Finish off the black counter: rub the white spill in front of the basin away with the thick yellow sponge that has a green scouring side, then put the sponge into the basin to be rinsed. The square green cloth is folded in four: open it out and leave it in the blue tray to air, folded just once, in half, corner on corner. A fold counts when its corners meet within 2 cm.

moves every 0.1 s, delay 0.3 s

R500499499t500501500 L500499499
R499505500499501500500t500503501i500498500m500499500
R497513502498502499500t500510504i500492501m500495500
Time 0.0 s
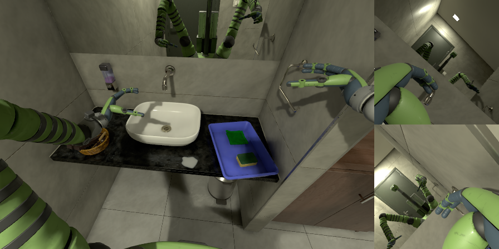C543 R587552364431520569570497571118t515472641i523610644m506610644e588529215 L448597392591512539534529411118t515527641i523390644m506390644e410532285

R494527506496504498500t500500501i500499500m500498500
R491541510495506497500i500501500
R489549513494508497500
R489551513493508497500
R490548512493508497500
R491545511493507497500
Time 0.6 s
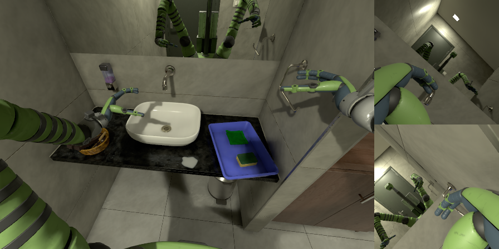C543 R584562367435525572574498567118t515475642i523608644m506608644e586527220 L448597392591512539534529411118t515527641i523390644m506390644e410532285

R491545511494507497500e482491532
R492543511494507497500e485493533
R494537508495506498500e486495529
R496530505496505498500e479495526
R496526504496504498500e473496525
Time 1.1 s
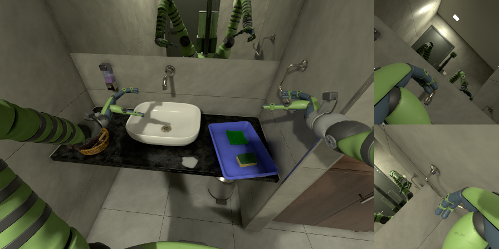C543 R581584373445535576581501559118t515474642i523608644m506608644e577523233 L448597392591512539534529411118t515527641i523390644m506390644e411532285

R496525504496504498500e466497527
R496526504496504498500e462498530
R497531504495505498500e455500535
R498536504495506498500e448504541
R498541504494507497500e440510547
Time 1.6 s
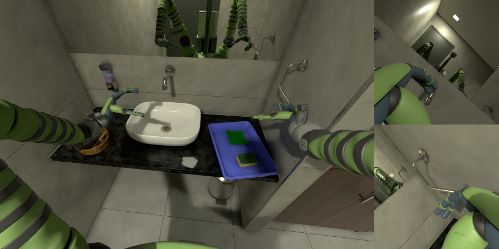C543 R579597376451541577585502553118t515474642i523608644m506608644e565521245 L448597392591512539534529411118t515527641i523390644m506390644e411532285

R499549503493509497500e428519555
R500557501491510496500e418530563
R503564499490511496500e414543567
R506565497489511495500e418554564
R509565494489512495500e425563559
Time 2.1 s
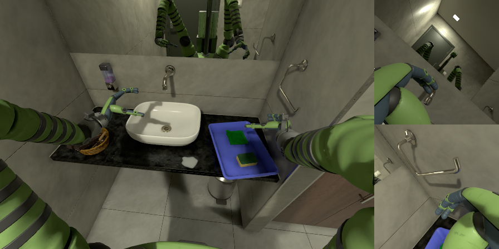C543 R578615378461549578590503544118t515474642i523608644m506608644e538527266 L448597392591512539534529411118t515527641i523390644m506390644e411532285

R510563493490512495500e432569552
R510561492490511496500e441571545
R509557493491510496500e451569537
R508544494492508497500e465555525
R506531495495506497500
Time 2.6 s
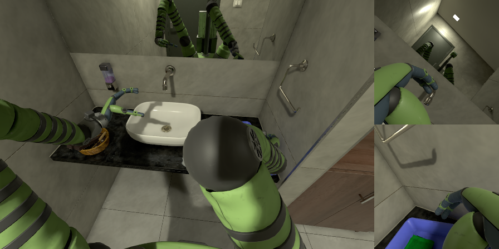C543 R582644376478563574596502527118t515474642i523608644m506608644e506553290 L448597392591512539534528411118t515527641i523390644m506390644e411532284

R504516497
hold
hold
hold
hold
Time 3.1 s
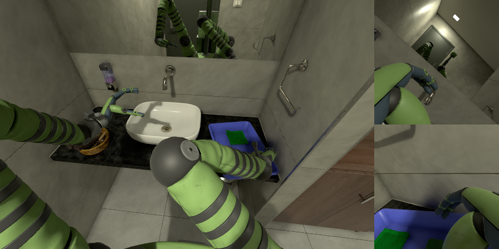C543 R585661374488570570598500518118t515474642i523608644m506608644e496570298 L449597392591512539534528411118t515527641i523390644m506390644e411532284

hold
R501499499
R501499498
hold
hold
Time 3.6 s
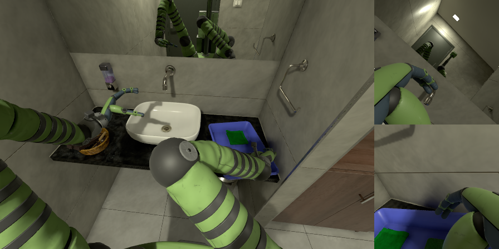C543 R585661374488570570598500518118t515474642i523608644m506608644e496570298 L449597392591512539534528411118t515527641i523390644m506390644e411532284

R501499499
hold
hold
hold
R500499499
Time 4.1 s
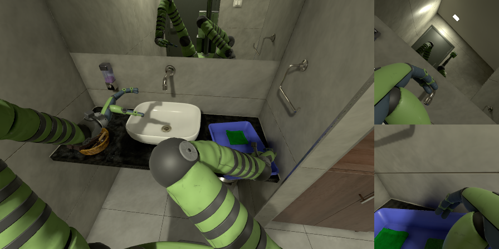C543 R585661374488570570598500518118t515474642i523608644m506608644e496570298 L449597392591512539534528411118t515527641i523390644m506390644e411532284

R499498499499500501500
R498496499
R498495498499500502500
R497494498
R497493497499501502500
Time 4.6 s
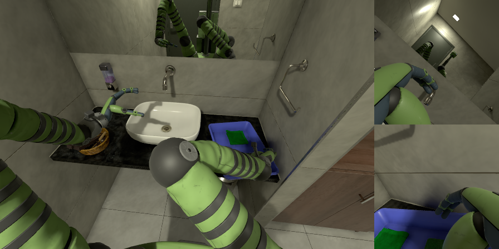C543 R585660374488571569598500518118t515474642i523608644m506608644e497568297 L449597392591512539534528411118t515527641i523390644m506390644e411532284

R495491497499501502500
R495490497498501503500
R494489497498500503500
R494488496498500504500
R493487495498500504500e512476482
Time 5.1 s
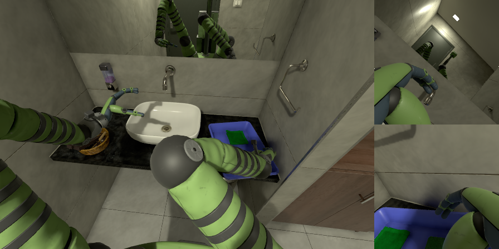C543 R583658373486571569599503517118t515474642i523608644m506608644e499562293 L449597392591512539534528411118t515527641i523390644m506390644e411532284

R492486494497500504500e514474480
R492485494497500504500e516473479
R493484493496500504500e520471477
R494484492496500504500e523470476
R494484491496499503500e526470474
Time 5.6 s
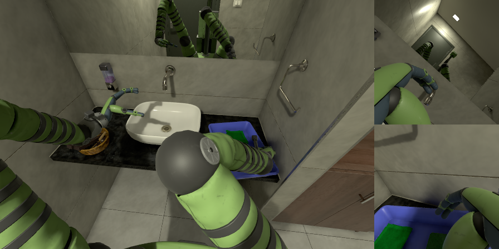C543 R580653371482573566598509516118t515474642i523608644m506608644e505551285 L449597392591512539534528411118t515527641i523390644m506390644e411532284

R494484490496499503500e530470474
R495484489496499503500e532471473
R496484488496499504500e536471473
R498484488496499503500e539473472
R499485488495498503500e542474472
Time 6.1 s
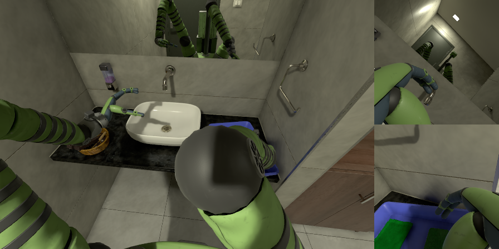C543 R576646368478576561598515516118t515474642i523608644m506608644e516538274 L448597392591512539534528411118t515527641i523390644m506390644e411532284

R500485487495498502500
R502486487495498502500
R504487487496498501500e550481475
R505489488496497501500
R506490489496497500500e555487479
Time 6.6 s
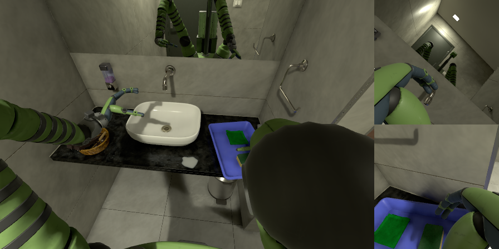C543 R575640363474579555596520517118t515474642i523608644m506608644e534527262 L448597392591512539534529410118t515527641i523390644m506390644e411532285

R507492490496497500500e557490481
R508494491496497499500e558494484
R509495492497497499500e559497487
R509496494497496499500e560500490
R509498496498496498500e560503493
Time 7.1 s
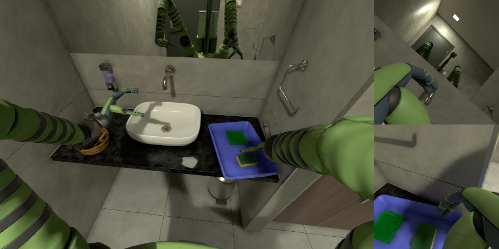C543 R577636358471582549596522520118t515474642i523608644m506608644e558522253 L448597392591512539534529410118t515527641i523390644m506390644e411532285

R510500497498496498500e560507496
R510502499499497497500e559511499
R510503501499497497500e558513503
R508504503500497497500e556516506
R508505505500496497500e554518509
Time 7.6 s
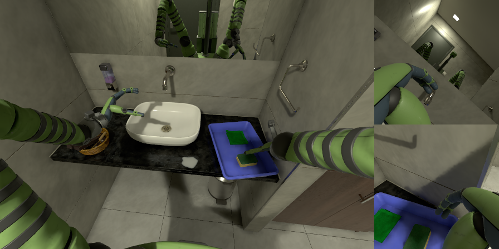C543 R581635356471585544595520524118t515474642i523608644m506608644e584523250 L448597392591512539534528410118t515527641i523390644m506390644e411532285

R506507506501496497500e552521512
R505508507501496497500e549523515
R503509508501497497500e546525517
R503510510502497497500e543527519
R501511511502497497500e539528521
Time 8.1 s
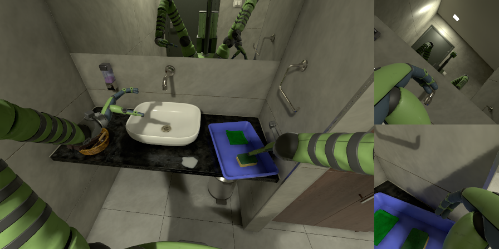C543 R584637358473586542594515529118t515474642i523608644m506608644e607531255 L448597392591512539534529411118t515527641i523390644m506390644e410532285

R499511511503497497500e536529523
R497511511503497497500e533529524
R496511511503498497500e530529525
R495511512503498498500e527529525
R494510512503498498500e523529525
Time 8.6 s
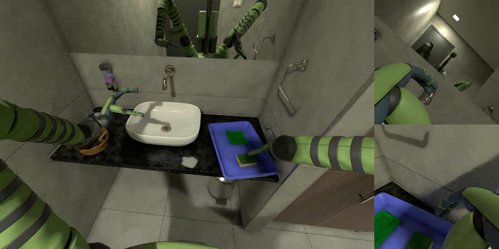C543 R585642363475586544593510534118t515474642i523608644m506608644e623543264 L448597392591512539534529411118t515527641i523390644m506390644e410532284

R493510511503498498500e520528524
R492510510504498498500e517527523
R491509509504498498500e515526523
R491509509503498499500e513525522
R490508508503498499500e511524521
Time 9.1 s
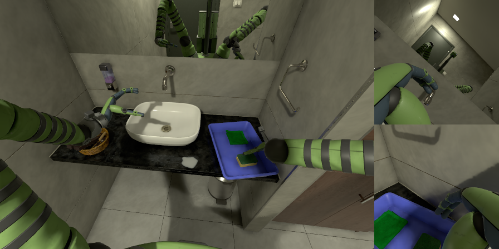C543 R582647368476585546593506537118t515474642i523608644m506608644e633555274 L448597392591512539534529411118t515527641i523390644m506390644e410532284

R491508507503499499500e509522519
R491506506503499499500e507520517
R492505505e505517515
R493505505502499500500e504515513
R494504504502499500500e503513511
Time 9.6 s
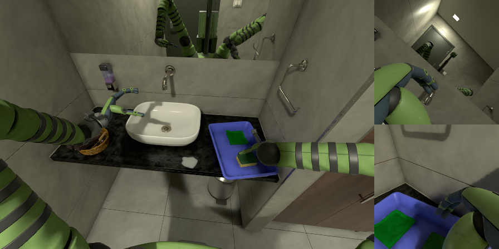C543 R578651372476583550592502540118t515474642i523608644m506608644e637565283 L448597392591512539534528411118t515527641i523390644m506390644e410532284

R495503503e503511509
R496502501
R497501501501500500500
hold
hold
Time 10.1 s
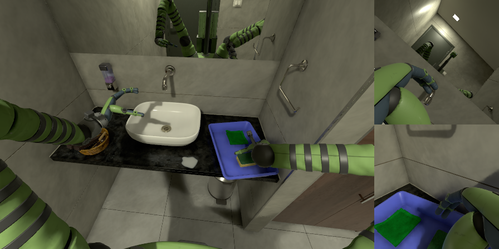C543 R576653375476582551591501541118t515474642i523608644m506608644e639571287 L448597392591512539534529411118t515527641i523390644m506390644e410532284

hold
R503505498502502500500
R506511498504505501500
R512522497507510502500e507524513
R515529497509513502500e509534519
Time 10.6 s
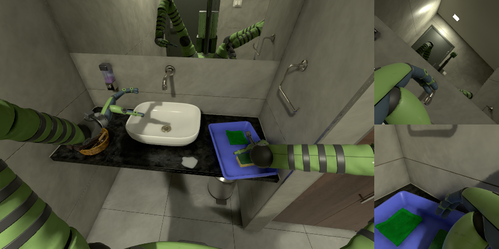C543 R575653375476582552591500541118t515474642i523608644m506608644e639571288 L448597392591512539534529411118t515527641i523390644m506390644e410532284

R518535497510515503500e509542522
R516536498510515503500t500503501i500498500m500497500e507544523
R512534500507512502500t500504501i500499500m500499500e505540521
R507530503505508501500t500509503i500495501m500497500
R503526505t500501500i500497500
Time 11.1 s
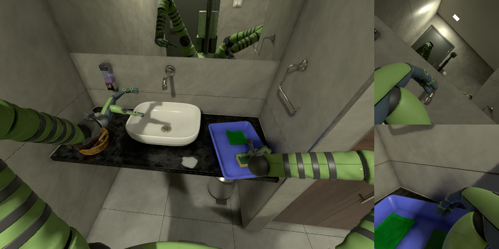C543 R581664375483575564597500526118t515474642i523608644m506608644e642585295 L448597392591512539534529411118t515527641i523390644m506390644e410532284

R501525506t500505502i500497500m500497500
R499523506t500497499i500500499m500499500
R498521504
R499517502
R500513500t500498499e501514504
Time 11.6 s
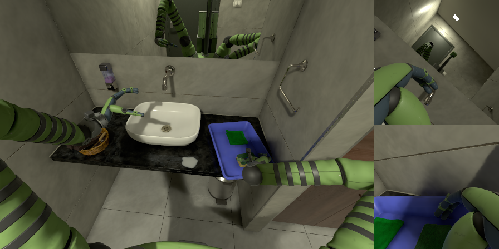C543 R584677377488571570599500517108t515481644i523604644m506604644e642597302 L448597392591512539534529411118t515527641i523390644m506390644e410532284

R500510500t499498500
R500508500
hold
Rm496500502
Rt499502501m495500503
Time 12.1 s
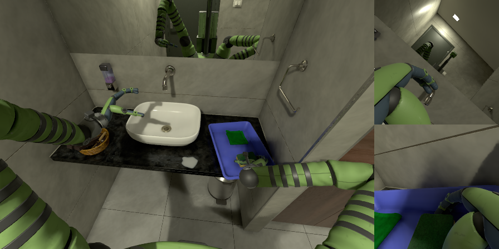C543 R584682378490570570599498516113t515476642i523604644m510604642e642601305 L448597392591512539534529411118t515527641i523390644m506390644e411532285

R500505500t500505501i500497500m495495502
R500499500i500498501m496497502
R500494500t500508503i500495501m496496502
R500493500t500517503i499488501m497489501
Rt500522503i499484500m498487500
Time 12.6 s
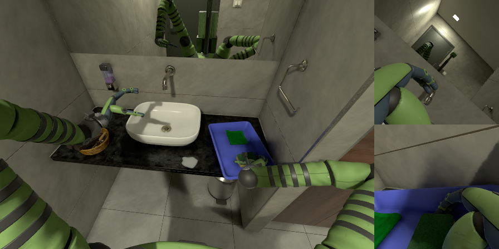C543 R584681378491570570599497516112t515477642i523603644m510604642e641601306 L448597392591512539534529411118t515527641i523390644m506390644e411532285

Rt500518500i499487499m499489499
R500497499t500513499i500490499m500493499
R498489499
R495479499t500508505i500492500m500494500
R491462499t500509503i500492500m500494500e495476495
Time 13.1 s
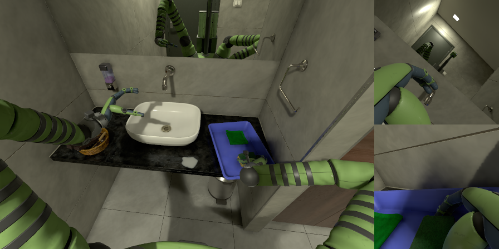C543 R584680378488571570599500517079t515497645i522590644m506592643e642599304 L448597392591512539534529411118t515527641i523390644m506390644e410532284

R485450500t500510502e492468495
R475443501500501500500t501512499i500493499m500495499e484468503
R463446501500503500500t501511500i500493499m500494499e475473517
R449460502500505500500e463488537
R439475502500507500500t500511501i500490499m500490499e447491551
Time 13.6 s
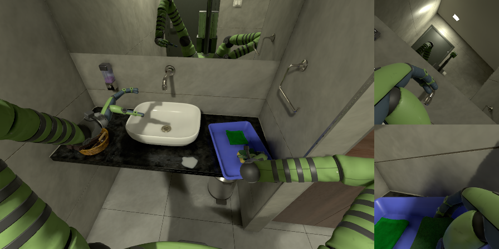C543 R580667378488571570599500517071t515500647i523584644m506588643e639588302 L448597392591512539534529411118t515527641i523390644m506390644e410532284

R433489503500508500500t500507501i500493499m500491500e430487556
R431495503500509500500t500502500i500496500e419476550
R431498502500509500500i500498500m499494500e412472542
R431499502500509500500t500501500i500499500e408472533
R430499502500509500500t500502500i500499500m500496500e407473524
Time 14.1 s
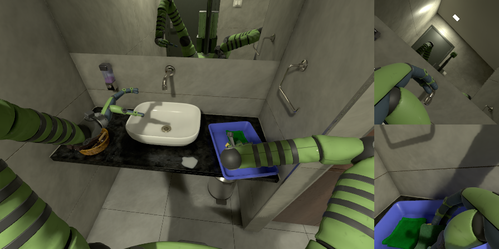C543 R557654379494571570600500508059t515506646i523578643m507582643e616581321 L448597392591512539534528411118t515527641i523390644m506390644e410532284

R429501502500508500500t500502500e406478516
R430503499500507500500t500502500e408482508
R431507496500505500500i500499500e410486502
R434514492500504500500e413490496
R438521491t500501500m499497499e421499495
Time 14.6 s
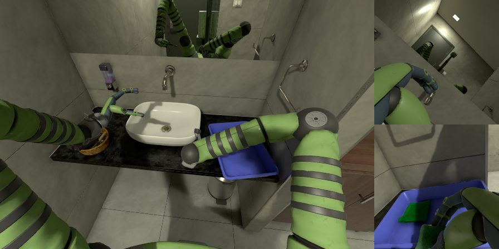C543 R528654381504571571600500494064t515501645i523579644m507581644e576571331 L448597392591512539534528411118t515527641i523390644m506390644e411532284

R451529491i500499500e438512500
R465535493
R480540495
R489542497i500499500
R495538498
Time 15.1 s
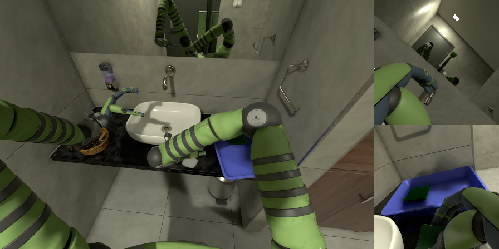C543 R502662378508571570599499489065t515500645i523580644m506581644e545572330 L449597392591512539534528411118t515527641i523390644m506390644e411532284

R499530499
R500518500
hold
R501502499
hold
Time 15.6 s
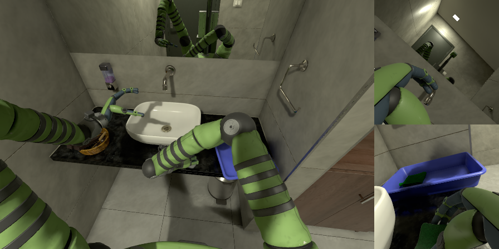C543 R498678377508570571599500490067t516500645i523581644m506582644e538582333 L449597392591512539534528411118t515527641i523390644m506390644e411532284

hold
R501504499
R505507501
R521507510
R540504517e532497506
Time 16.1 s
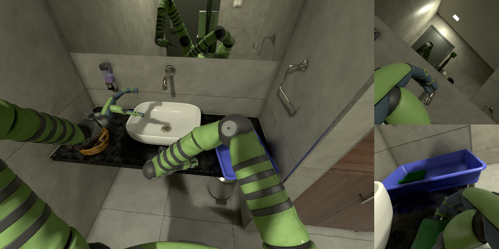C543 R497679377507571570599500490068t516499645i523582644m506582644e538582334 L449597392591512539534528411118t515527641i523390644m506390644e411532284

R551502501e539490504
R545502477e531488501
R511502463e503494498
R477501470m500498500e478505498
R459501500
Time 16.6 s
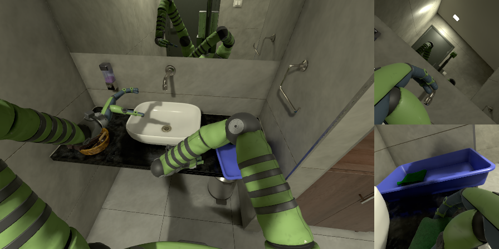C543 R509681380507570571600500490068t517498645i523582644m506580643e548580335 L449597392591512539534528410118t515527641i523390644m506390644e411532284

R465501527 L500499499
R500501536
R532501523
R542501491
R529501465e518489499
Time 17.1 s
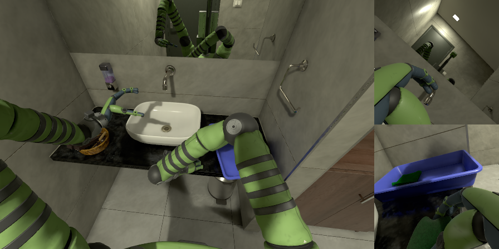C543 R501681377508571570599499490069t516499645i523583644m507582644e541583335 L449597392591512539534528411118t515527641i523390644m506390644e411532284

R493501463e491500498
R466501480e473510499
R463501514e475514501
R483501536e492512504
R518501534
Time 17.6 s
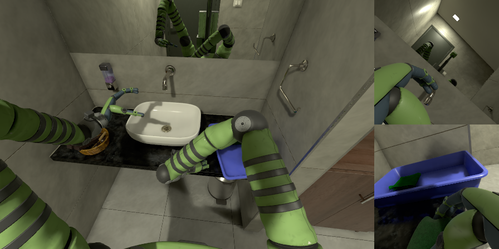C543 R509681372507570571599500490069t517498645i523583644m507582644e544580334 L448597392591512539534529411118t515527641i523390644m506390644e411532284

R542501513
R535501480
R511501460
R476501467e479505498
R458501491
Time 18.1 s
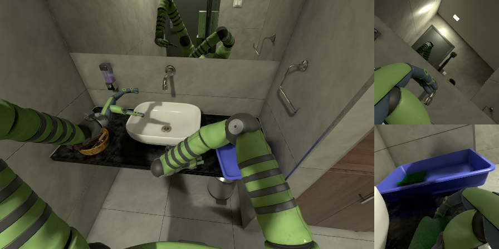C543 R509681380507571570599500490068t516498645i523583644m507580644e548580335 L449597392591512539534528411118t515527641i523390644m506390644e411532284

R472501523
R500501538
R534501525
R547501499
R526501472e517491499
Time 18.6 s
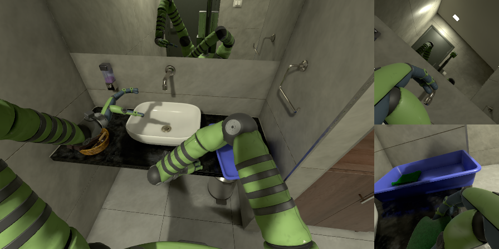C543 R501681376508571570599499490069t516499645i523583644m507582644e541583335 L449597392591512539534528411118t515527641i523390644m506390644e411532285

R493501462e492500498
R462501480e471511499
R456501507e469516500
R483501530
R518501533
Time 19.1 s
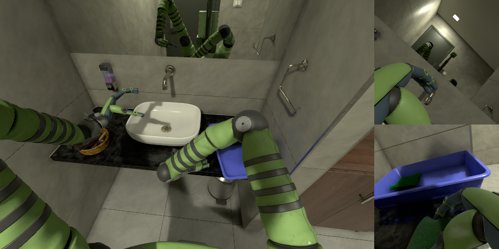C543 R509681372507570571599500490069t517498645i523583644m507582644e544580334 L448597392591512539534529411118t515527641i523390644m506390644e411532284

R544501510
R545501481
R513501465
R478501469
R458501498e470515501
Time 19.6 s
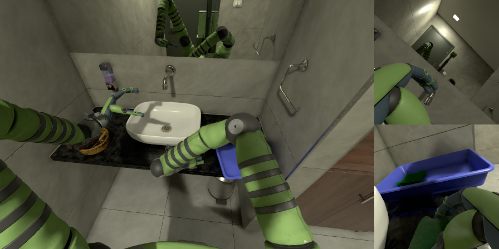C543 R509681380507571570599500490068t516498645i523583644m507580644e548580335 L449597392591512539534528411118t515527641i523390644m506390644e411532284

R463501525
R498501535
R529501528
R538501514
hold
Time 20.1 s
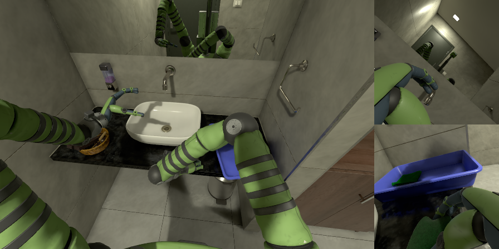C543 R501681377508571570599499490069t516499645i523583644m507582644e541583335 L449597392591512539534528411118t515527641i523390644m506390644e411532284

hold
hold
hold
R503492498
R502481497
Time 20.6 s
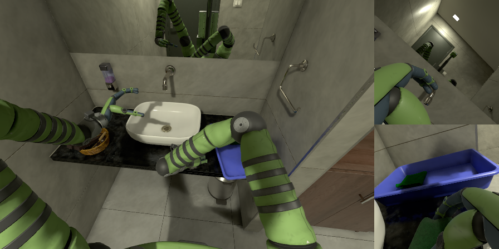C543 R510681382507571571599500490068t516498645i523582644m507580644e547581335 L448597392591512539534528411118t515527641i523390644m506390644e411532284

R502463494
R500448491e514467485
R500437489e517461480
R499433489500499500500e518460477
R498431492500497500500e518459474
